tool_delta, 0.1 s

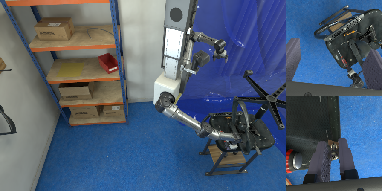R 757 1484 779, 0 100 0, 16 0 -99, 16. L 701 945 1372, 33 94 6, 78 -24 -58, 94. Base. Camera 1585, -1 72 70, 100 1 0

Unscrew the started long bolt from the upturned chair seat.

R500500500500500445496 L500500500 B500500500
